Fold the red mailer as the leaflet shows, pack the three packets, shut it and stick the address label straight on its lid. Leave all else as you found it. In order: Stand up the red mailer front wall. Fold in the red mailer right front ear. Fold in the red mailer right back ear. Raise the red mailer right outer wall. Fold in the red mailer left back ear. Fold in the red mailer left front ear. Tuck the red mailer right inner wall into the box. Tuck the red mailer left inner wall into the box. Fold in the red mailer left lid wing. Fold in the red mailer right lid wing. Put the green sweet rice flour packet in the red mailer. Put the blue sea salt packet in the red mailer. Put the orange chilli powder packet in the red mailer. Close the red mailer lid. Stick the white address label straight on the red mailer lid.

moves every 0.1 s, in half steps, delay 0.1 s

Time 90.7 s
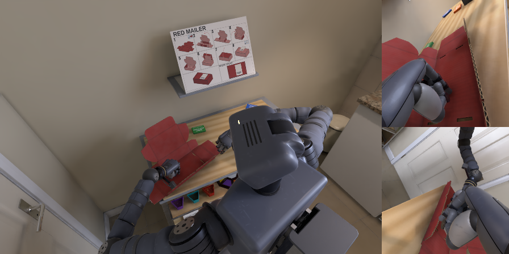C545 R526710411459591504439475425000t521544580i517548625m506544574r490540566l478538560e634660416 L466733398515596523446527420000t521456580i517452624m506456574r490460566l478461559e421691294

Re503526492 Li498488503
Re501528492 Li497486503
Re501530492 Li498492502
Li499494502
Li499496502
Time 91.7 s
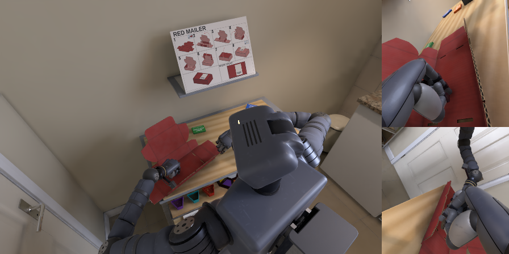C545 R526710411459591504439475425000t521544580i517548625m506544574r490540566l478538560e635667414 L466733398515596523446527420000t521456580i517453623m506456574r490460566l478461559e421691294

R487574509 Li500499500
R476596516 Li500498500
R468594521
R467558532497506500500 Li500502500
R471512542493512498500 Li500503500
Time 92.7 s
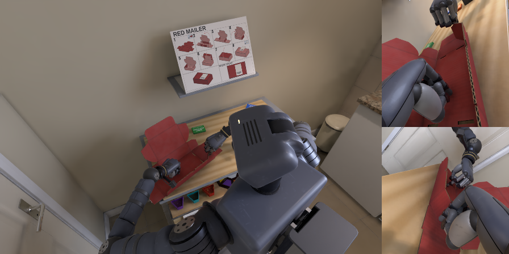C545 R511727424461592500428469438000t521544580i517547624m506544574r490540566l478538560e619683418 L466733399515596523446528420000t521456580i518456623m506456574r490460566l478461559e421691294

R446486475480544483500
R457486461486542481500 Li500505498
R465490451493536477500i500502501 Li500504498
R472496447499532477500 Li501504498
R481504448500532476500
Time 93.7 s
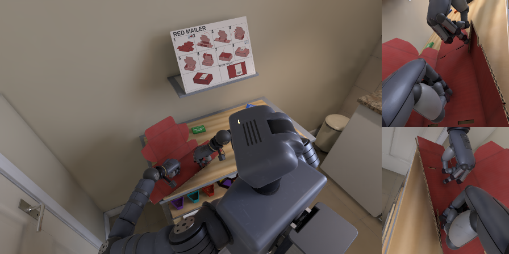C545 R498727404496600500400496497000t521544580i518548624m506544574r490540566l478538560e602688423 L466733399515596523446528420000t521456580i518456623m506456574r490460566l478461559e421692294

R493476541503476516500
R503458551503470521500
R515446548501472523500 Li501507496
R523442535502476520500i500502501
R526448520500482516500
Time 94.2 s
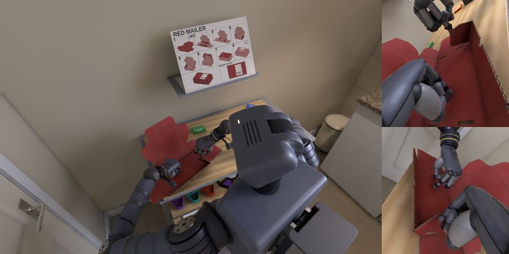C545 R499719413482598500404483479000t521544580i517546624m506544574r490540566l478538560e609681424 L467733399515596523446528420000t521456580i518457623m506456574r490460566l478461559e421692294

R515468508499488508500
R504488502 Li501507497
hold
Li502508496
Li502509496
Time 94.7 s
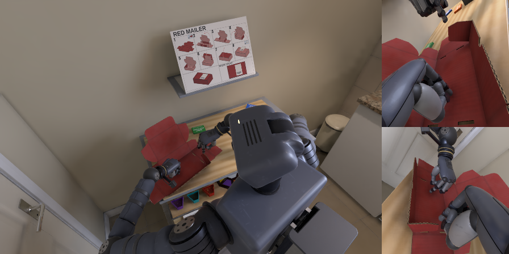C545 R503711415475597499408476470000t521544580i517548625m506544574r490540566l478538560e615676423 L467733399515596523446528420000t521456580i518456623m506456574r490460566l478461559e421692294

hold
hold
R497504500
hold
Li502508496
Li502507496
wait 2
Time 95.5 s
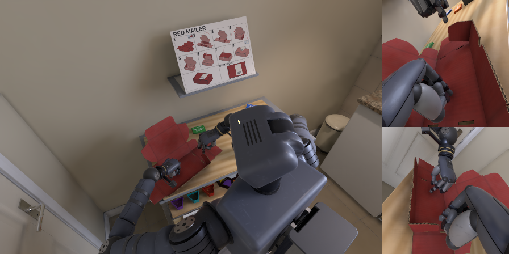C545 R503711415475597498408476470000t521544580i517548625m506544574r490540566l478538560e615677423 L467733399515596523446528420000t521456580i518457623m506456574r490460566l478461559e421692294

Re498522491
Re494540484
R497502500e491548481 Li502508496
Re487548479
Re486548478
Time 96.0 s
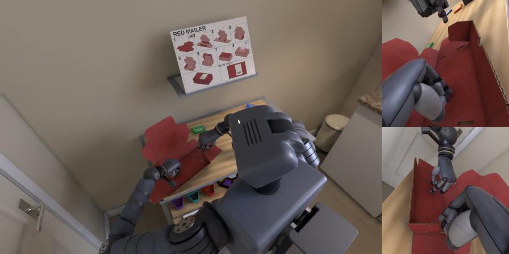C545 R503711415475597498408476470000t521544580i517548625m506544574r490540566l478538560e614683421 L467733399515596523446528420000t521456580i518457622m506456574r490460566l478461559e421692294

Re486542478
hold
hold
hold
R510500542499498517500
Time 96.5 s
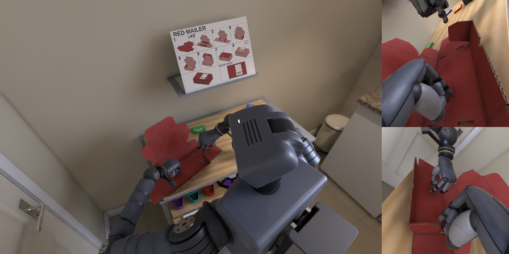C545 R503711415475597498408476470000t521544580i517548625m506544574r490540566l478538560e611691417 L467733399515596523446528420000t521456580i518457622m506456574r490460566l478461559e421691294

R523498581501496534500
R532498603500498543500e546512467
R527502599499498541500
R507514593501498531500
R485526586503500521500
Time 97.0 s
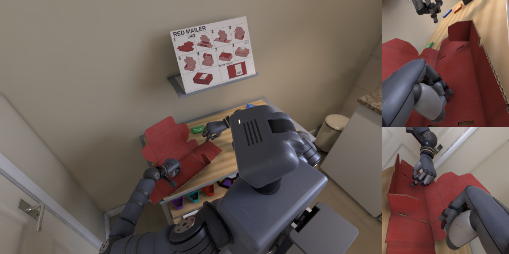C545 R508711436447585497420449468000t521544580i517548625m506544574r490540566l478538560e619694411 L467733399515596523446528420000t521456580i518457622m506456574r490460566l478461559e421692294

R463540578501500510500
R452548572500500503500
R444550563
R440552547
R434550513
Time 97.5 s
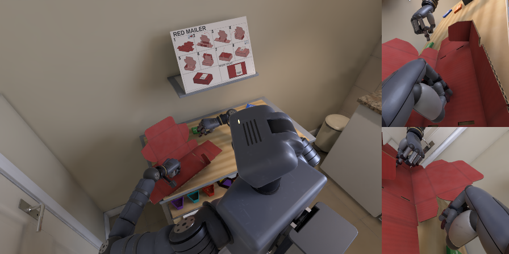C545 R497721455441581497424443468000t521544580i517548625m506544574r490540566l478538560e602701413 L467733399515596523446528420000t521456580i518457622m506456574r490460566l478461559e421692294

R436544479503502500500
R472518466511506501500e514514482
R515490463518512503500
R533478452522516504500
R525480441524516503500i500499500
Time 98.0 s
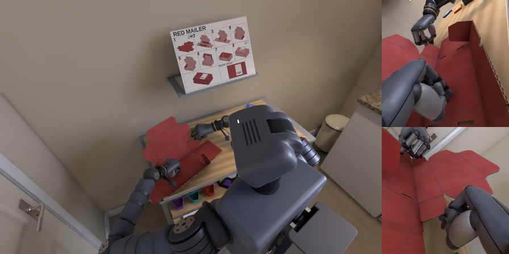C545 R491726450440580508423446467000t521544580i517549625m506544574r490540566l478538560e598705411 L467733399515596523446528420000t521456580i518457622m506456574r490460566l478461559e421692294

R511482437519510494500
R497486439510504484500
R478490448504502478500
R463492455503502476500
R450496467499502477500
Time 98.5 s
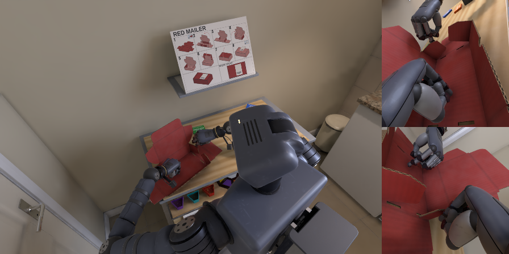C545 R492722435450584522415459467000t521544580i518547624m506544574r490540566l478538560e610701409 L467733399515596523446528420000t521456580i518457622m506456574r490460566l478461559e421692294

R443502478496502480500i499500500
R443510489496502480500
R445516495493504480500
R447524504494504481500i499502501
R454526509494502484500i499503501
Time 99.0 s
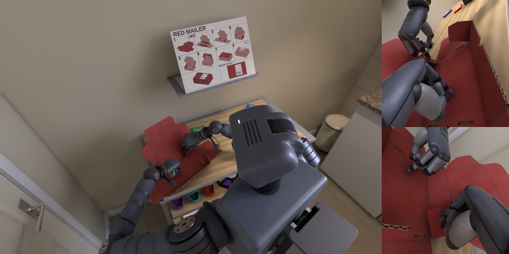C545 R478724430468593519408474470000t521544580i517546624m506544574r490540566l478538560e593702414 L467733399515596523446528420000t521456580i518457622m506456574r490460566l478461559e421692294

R473518508496502490500
R493504504i499503501
R519486497504498507500
R537468494506496516500
R542450505506498519500
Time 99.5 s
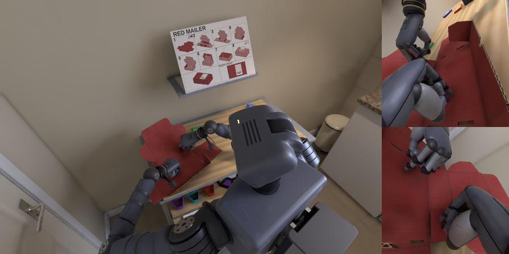C545 R477725431470593519408476470000t521544580i517549625m506544574r490540566l478538560e586702415 L467733399515596523446528420000t521456580i518457622m506456574r490460566l478461559e421692294

R536442519505498517500
R521446530505498514500i500499500
R509456532504498510500
R502472520
R499492508500500503500
